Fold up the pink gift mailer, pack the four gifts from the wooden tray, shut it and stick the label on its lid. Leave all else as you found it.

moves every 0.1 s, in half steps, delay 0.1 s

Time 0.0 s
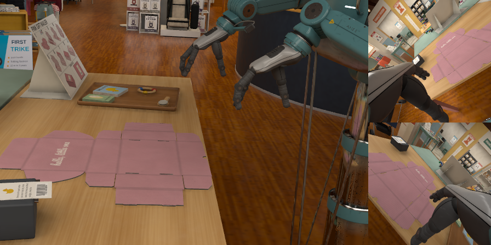C518 R520577624500600500402500480096t515488623i521606624m504606625e607511660 L550573533500600500598500520096t515512623i521394624m504394625e615536477

hold
B498496497
B492487491
B483474482
B476463475
B472456470
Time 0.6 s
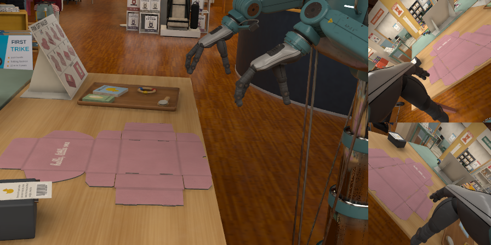C518 R526577636500600501401500484096t515488623i521606624m504606625e613511667 L552573544500600501599500516096t515512623i521394624m504394625e615536484

B470454468
B470455468
B473459471
B479467477
B486479485
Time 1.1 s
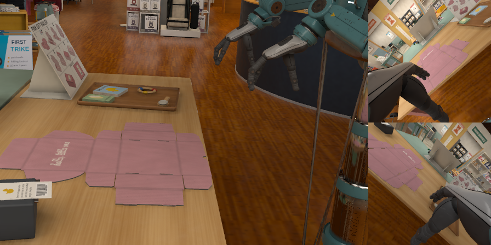C518 R550577674500600500400500496096t515488623i521606624m504606625e639511694 L565573579500600500600500504096t515512623i521394624m504394625e620536512

B494492494
hold
hold
hold
hold
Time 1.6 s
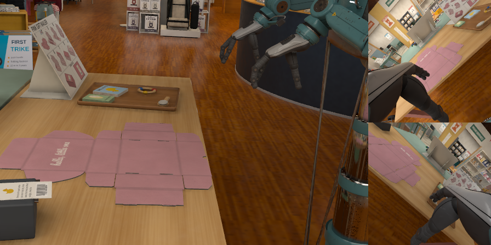C518 R553577678500600500400500497096t515488623i521606624m504606625e645511699 L567573583500600500600500503096t515512623i521394624m504394625e621536518

hold
hold
hold
hold
hold
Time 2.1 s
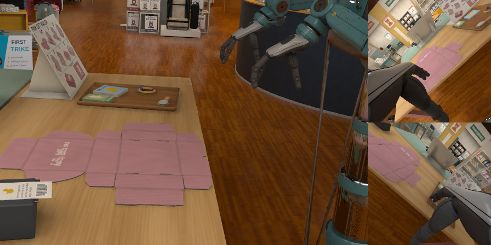C518 R553577679500600500400500497096t515488623i521606624m504606625e645511699 L567573584500600500600500503096t515512623i521394624m504394625e621536518

R500502500 L500502500
R500506500e500508500 L500506500e500506500
R500514500e500516500 L500514500e500516500
R500524500e500524500 L500524500e500524500
R500530500e500532500 L500530500e500532500
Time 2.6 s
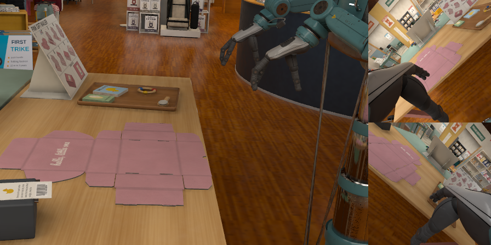C518 R553580679500600500400500497096t515488623i521606624m504606625e645513699 L567575584500600500600500502096t515512623i521394624m504394625e621538518

R500538500e500538500 L500538500e498540499
R500546500e501544498 L500546500e493542496
R500552500e499546496 L500552500e490540493
R500550500e499544496 L500554500501500498500e493540496
R500544500e499542498 L500548500e496540499
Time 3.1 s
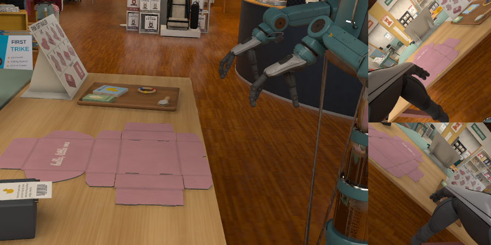C518 R554590679500600500400500497096t515488623i521606624m504606625e645523699 L567586584500600500600500503096t515512623i521394624m504394625e620548517

R500540500e500540500 L501542498e498542499
R500540500e500540500 L502544499e498542499
R500542500e498540499 L502546501501500498500e500542500
R500540500e498540499 L500544500e498542501
R500542500e500540500 L500544500499500498500e498542501
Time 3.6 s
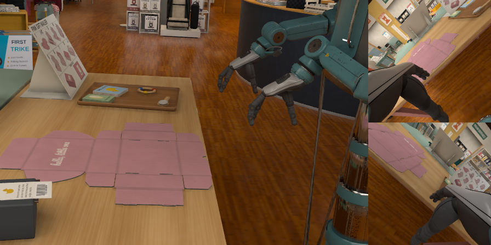C518 R554603679500600500400500497096t515488623i521606624m504606625e645535698 L567600584502600500600498503096t515512623i521394624m504394625e620559516

R500540500e500540500 L502544501499500498500e498542501
R500542500e499540498 L502548501501500498500e500542500
R500542500e498540499 L502546501501500498500e500542500
R500540500e500538500 L502544499501500496500e500542500
R500538500e500538500 L502542501e498542501
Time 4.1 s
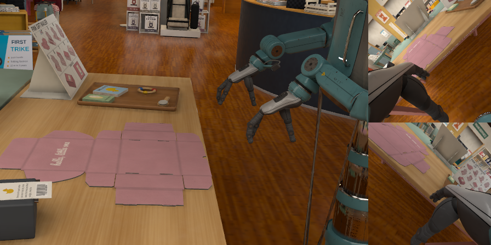C518 R553614679500600500400500497096t515488623i521606624m504606625e645545698 L568613584504600500600496502096t515512623i521394624m504394625e619570517

R500542500e498540499 L502548501499500498500e498542499
R500542500e498540499 L502548501499500498500e498542501
R500542500e499540498 L502548501e500542500
R500540500e498538499 L502546501501500496500e498542499
R502542501501500498500e498538499 L502548499e498542499
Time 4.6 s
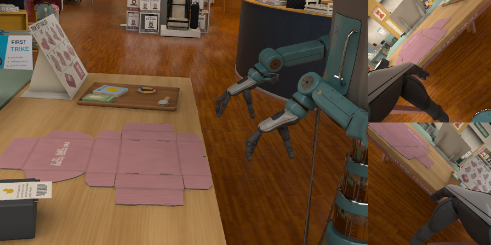C518 R553626679500600500400500497096t515488623i521606624m504606625e645556698 L569625584506600500600494502096t515512623i521394624m504394625e619582517

R500540500e498538499 L502546499501500498500e498542499
R500540500e500538500 L502546499499500496500e498542499
R500538500e500536500 L502546501e498542501
R500540500e501538498 L502550501501500496500e498542501
R500540500e501538498 L504548501501500496500e498542499
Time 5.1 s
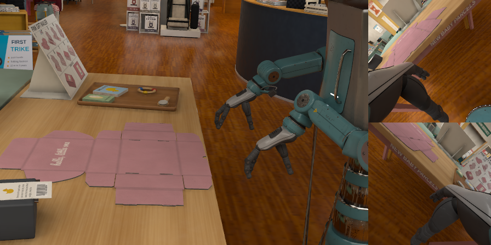C518 R554637679501600500400501497096t515488623i521606624m504606625e645566698 L569638584510600500600490502096t515512623i521394624m504394625e618593517

R500542500e501538498 L504548499499500496500e498542499
R500540500e500536500 L504546501e498542501
R500540500e501536498 L504548501501500496500e498542499
R500540500e501536498 L504548501501500496500e498542499
R500536500499500502500e501534498 L502544499499500496500e498542499
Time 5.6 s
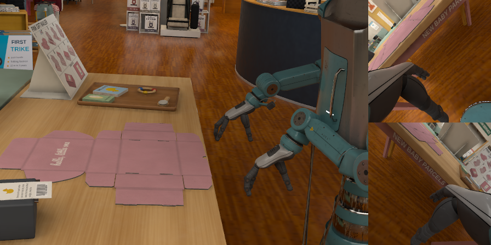C518 R554648679501600500400501497096t515488623i521606624m504606625e644576697 L570651584513599501599487502096t515512623i521394624m504394625e618605517

R500528500e502532501 L502536499e498542501
R500520500e502524501 L502526501501500498500e498532499
R498512499e501516498 L502516501501500498500e498518499
hold
R500502500
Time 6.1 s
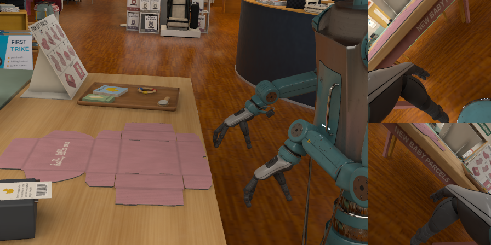C518 R553653679500600500400500497096t515488623i521606624m504606625e645584697 L571658584516599501599484502096t515512623i521394624m504394625e617614517

hold
hold
R495498496 L495498496
R465480484 L469484477
R432462468501498498500 L438466453
R414454459501498496500 L423458443499498502500
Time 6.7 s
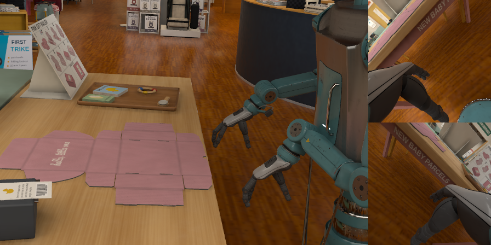C518 R550652678500600500400500498096t515488623i521606624m504606625e642585697 L569657582515599500599485502096t515512623i521394624m504394625e616614515

R414452459499498496500 L423456443
R416450459499498496500 L425456443e451488467
R399444454m502511497 L420458444e449484467
R494502498501500498500t500505501i500495501m505521495 L506512508e509502505 B500500500
R505508504i500496500m503532494 L541530531 B501500500
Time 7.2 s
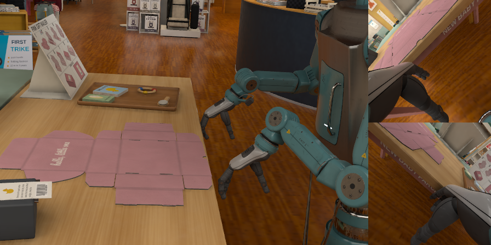C518 R536643670505600500400505501086t515488623i521604625m499573629e625593696 L549645567514599500599486503096t515512623i521394624m504394625e604611507

Rt500504501i500497500m506535493 B500500500
R499506504503490497500i500499500m508539493
Rm509542491
R489498501i500501500m509538489
R482492497m509531489
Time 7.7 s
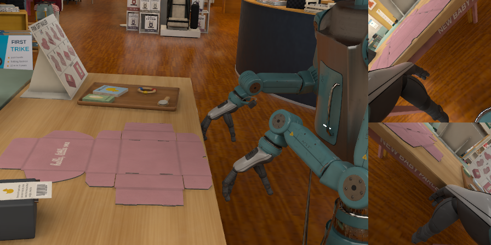C518 R539645671505600500400505503088t515493624i521599625m503593626e629592696 L554648571514599500599486503096t515512623i521394624m504394625e608612509

R481490494
R479488494
R479488494
R479486494
R481486494m506518492
R483486495m506517493
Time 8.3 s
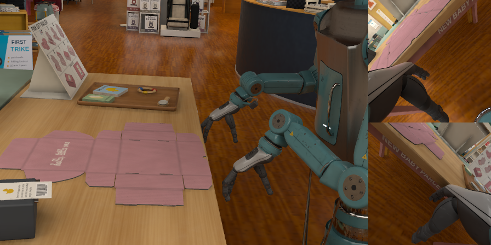C518 R541646671506600500400506503095t515493624i521601625m505605624e630592696 L554648571514599500599486503096t515512623i521394624m504394625e608612509

R483488495m505516494
R485488496m504514494
R497486497t500495499i500505499m504518493 L497484489
R522480496 L497446466
R536464491t500495499m503514495 L496416449
